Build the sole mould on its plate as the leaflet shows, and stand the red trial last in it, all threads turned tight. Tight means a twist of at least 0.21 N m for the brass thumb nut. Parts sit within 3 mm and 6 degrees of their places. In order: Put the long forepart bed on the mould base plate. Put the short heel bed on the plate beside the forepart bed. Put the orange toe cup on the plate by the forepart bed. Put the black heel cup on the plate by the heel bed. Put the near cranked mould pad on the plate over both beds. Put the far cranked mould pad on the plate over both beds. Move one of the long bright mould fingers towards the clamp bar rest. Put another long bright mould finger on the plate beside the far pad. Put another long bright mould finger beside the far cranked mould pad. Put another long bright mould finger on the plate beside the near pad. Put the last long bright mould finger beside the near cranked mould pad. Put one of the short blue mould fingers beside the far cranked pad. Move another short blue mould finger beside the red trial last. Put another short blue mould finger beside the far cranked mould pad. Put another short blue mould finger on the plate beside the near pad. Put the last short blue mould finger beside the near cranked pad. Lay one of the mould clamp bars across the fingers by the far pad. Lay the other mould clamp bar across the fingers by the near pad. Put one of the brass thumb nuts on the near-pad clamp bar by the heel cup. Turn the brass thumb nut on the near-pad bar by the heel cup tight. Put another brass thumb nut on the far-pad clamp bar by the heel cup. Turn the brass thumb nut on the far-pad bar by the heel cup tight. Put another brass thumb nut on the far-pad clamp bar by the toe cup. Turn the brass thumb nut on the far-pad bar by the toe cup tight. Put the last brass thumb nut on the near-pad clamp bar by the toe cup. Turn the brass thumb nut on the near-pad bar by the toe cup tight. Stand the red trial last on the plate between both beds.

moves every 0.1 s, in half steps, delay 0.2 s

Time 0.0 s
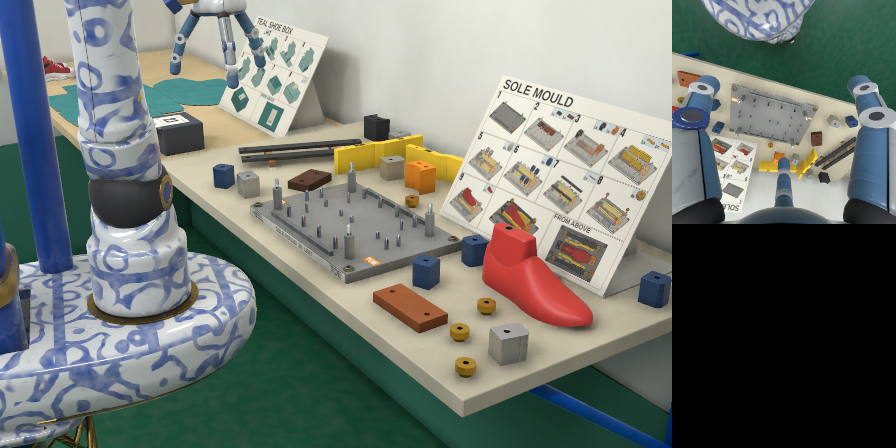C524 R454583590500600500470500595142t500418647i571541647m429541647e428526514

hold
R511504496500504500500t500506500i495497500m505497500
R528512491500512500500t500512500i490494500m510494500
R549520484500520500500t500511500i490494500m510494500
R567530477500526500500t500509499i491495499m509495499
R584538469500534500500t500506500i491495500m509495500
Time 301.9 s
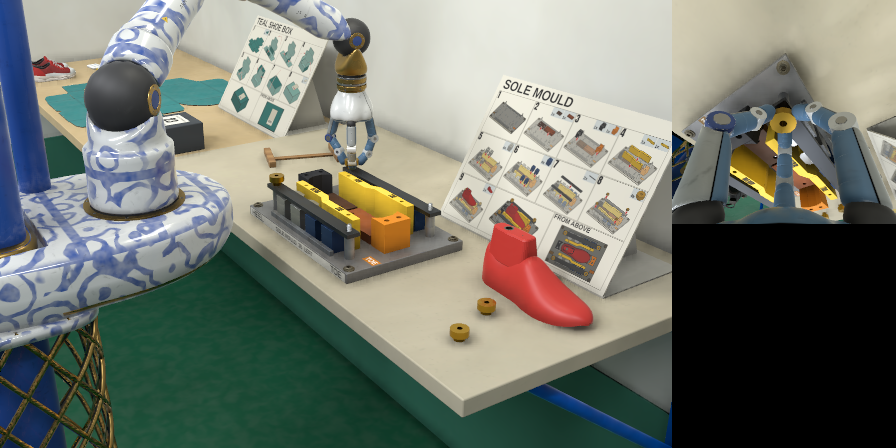C524 R507649663500600500575500433022t500481645i517509646m485511645e439549638

R499498502500578500500
R499498502500578500500t500517491i473490484m516478486
R499498502500560500500i473492484m515476486e490516510
R499498502500528500500i471493484m513474487
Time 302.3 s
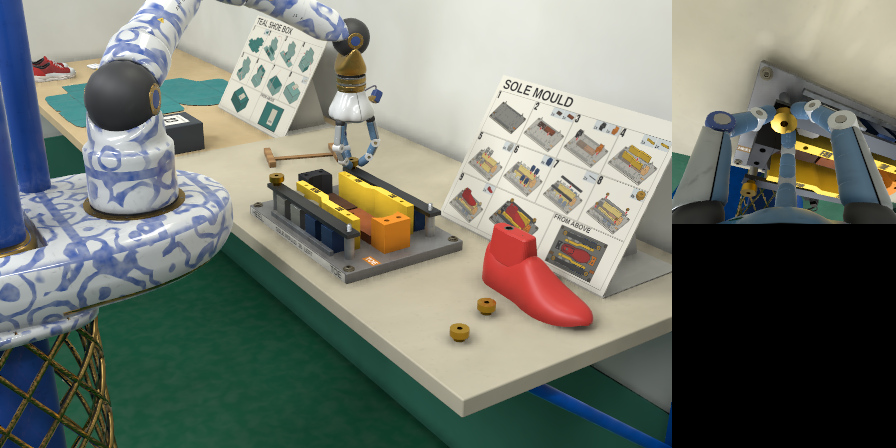C524 R507649664500600500525500403023t500481645i518506646m488515645e437552640

hold
R499498502499502502500i471496484m512471486
hold
Rt501518491i473498486m512470485
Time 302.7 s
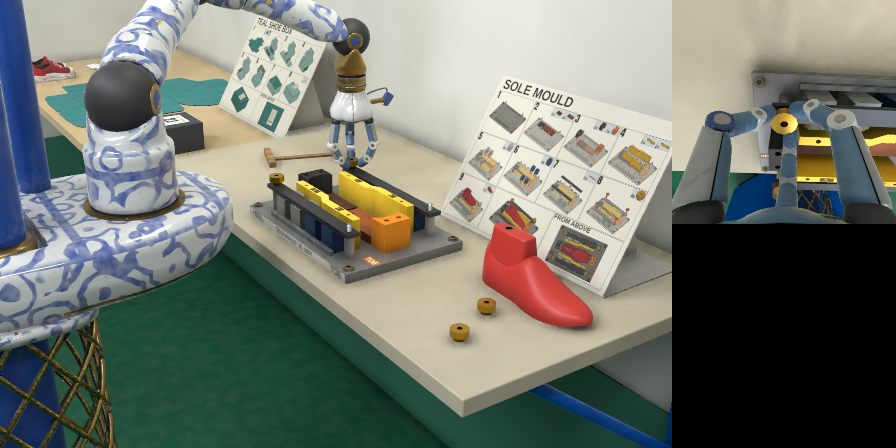C524 R507649664500600500506500400022t500481645i517505645m488516645e436554640

Rt500509496i487496494m510487493
R494498501t500500499i501499501m501500500
Rt500499500i502499501m500501500
Rt500499500i502500500m499500500
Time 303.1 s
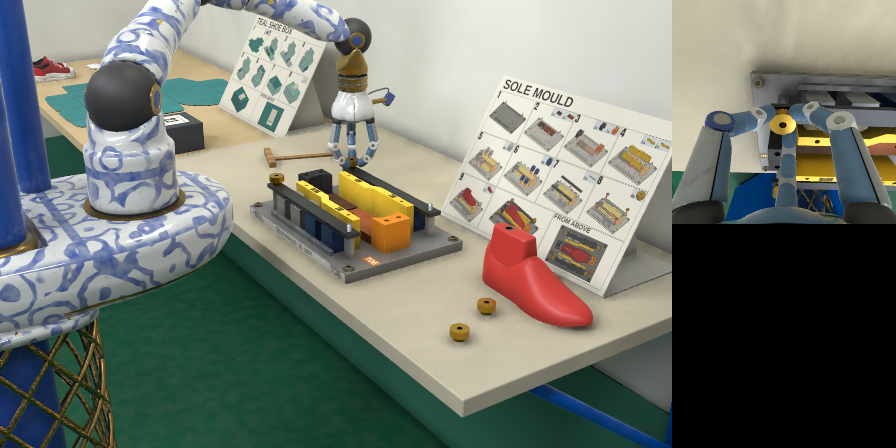C524 R508649664500600499505499400023t500480645i517506646m487517645e436554640

Rt500498500i501500499m498500500
Rt500497500i501500499m497500500
Rt500496500i502501499m496501500
Rt500499500
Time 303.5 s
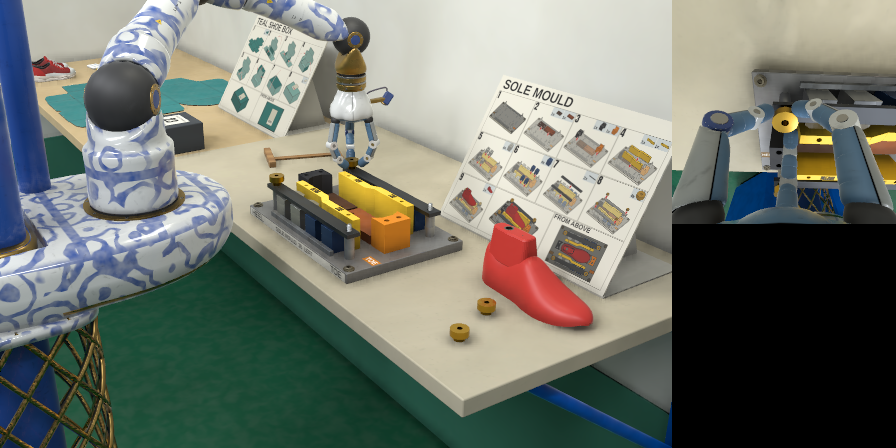C524 R507649664499600499505499400029t500478645i521507646m485518646e436554640

Ri501501499
hold
Rt500499500i502503500m498498500
Rt500497501i502504501m496496501
Ri502504501m495496501
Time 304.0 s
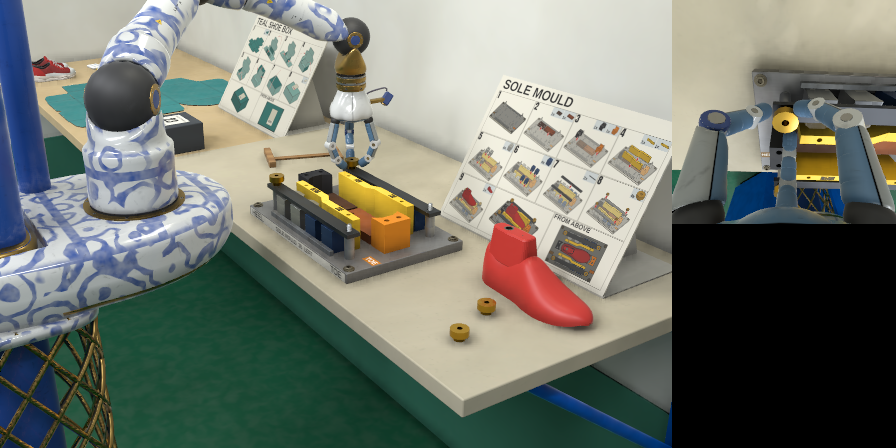C524 R507649664499600499505499400033t500476645i522508645m482519646e436554640

Ri501503501
Rt500499501m498498500
R501490498m499499500
R502472494t500499500m499499500
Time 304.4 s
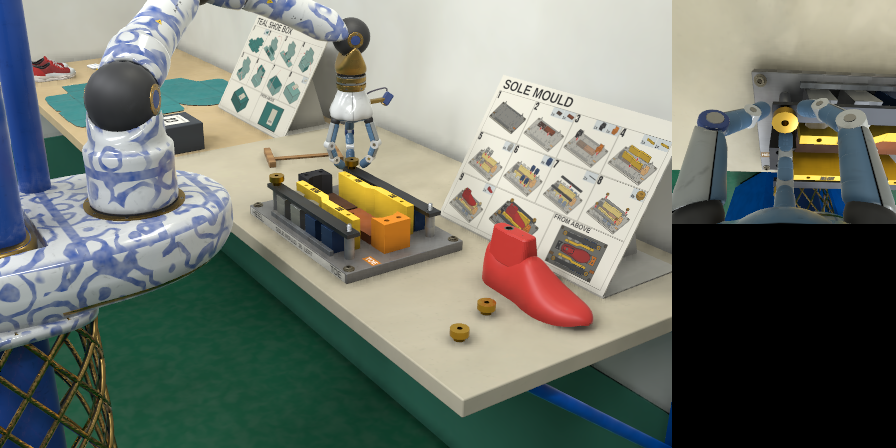C524 R507649664499600499505499400037t500474646i524512646m478515647e436554640

R507458478500496500500t500498500i501502500m498501500
R517454455500486500500m498501500
R531460428500472500500
R542474406500456500500m499500500e530462468
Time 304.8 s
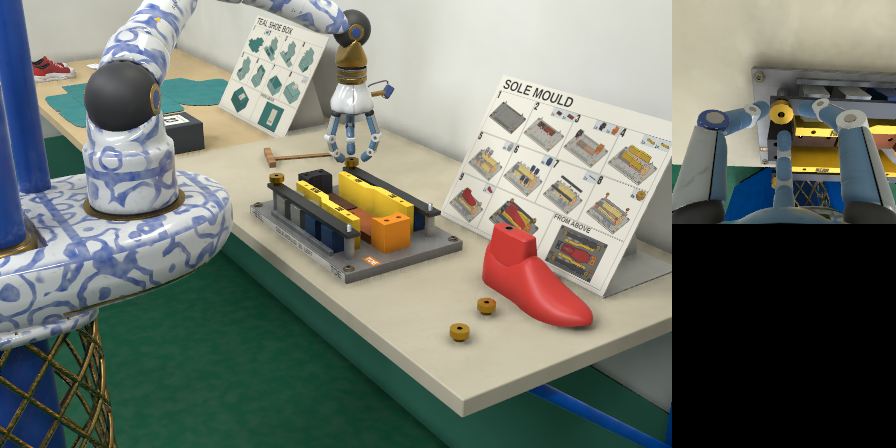C524 R508642660500600500508500400040t500472647i524514646m476514647e436548637

R546486394500446500500e540466465
R547494390500442500500e549468459
R546498389500444500500e553472458
R546500389498444499500
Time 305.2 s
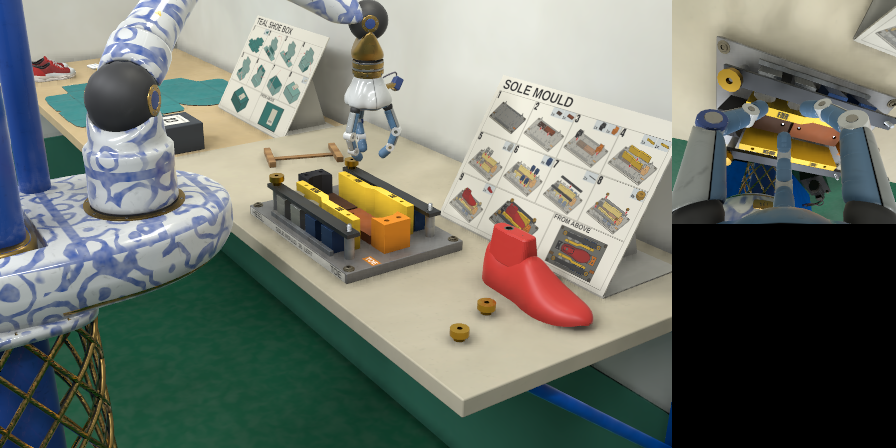C524 R517637639500600500542501409042t500471647i525515646m475514647e445540629

R547500390498442499500
R547500390498442499500
R546498389500444500500
R546498389500444500500e556496444
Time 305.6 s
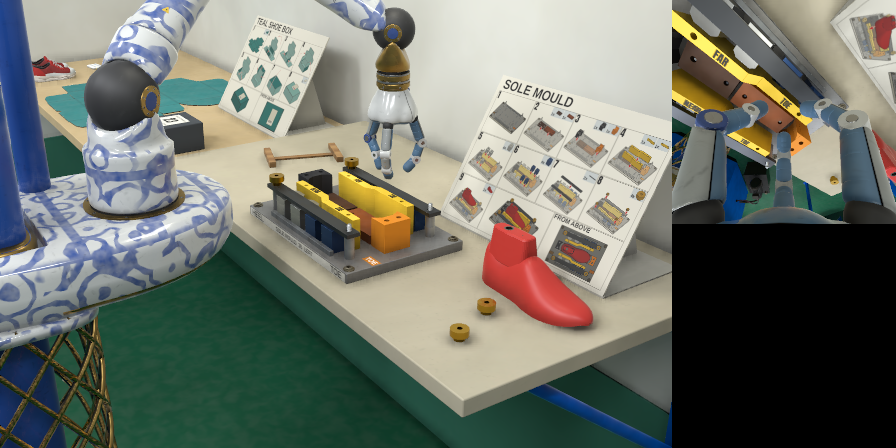C524 R527637615500600500577501436042t500471647i525515646m475514647e458535617

R547498387498442499500
R547500390498442499500
R547500390498442499500
R547500387498442499500
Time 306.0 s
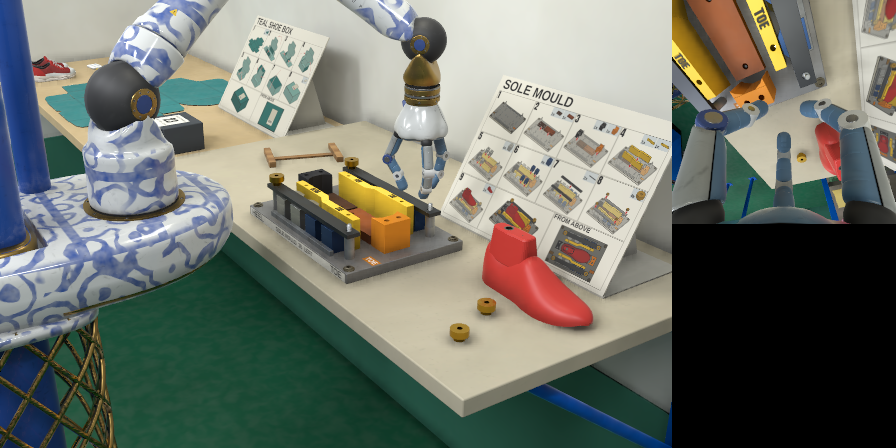C524 R538637590500600500597501474042t500471647i525515646m475514647e471534604

R546500389500444500500e550514432
R546500389501442498500e548520431
R545510393500444497500
R540526402498446499500
